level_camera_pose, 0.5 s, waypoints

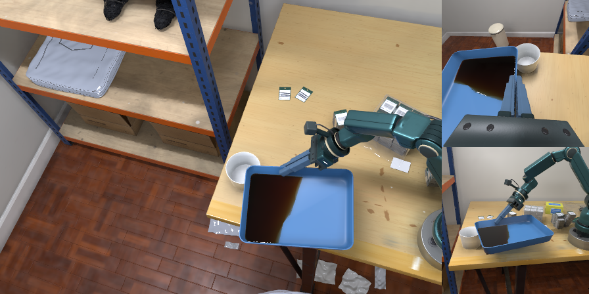R 3 1113 501, -75 66 -7, 12 25 96, 3. Camera 1220, -13 88 46, 99 14 0
R501778375425566493512525596003

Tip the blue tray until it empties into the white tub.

R499778378430570486515534593000
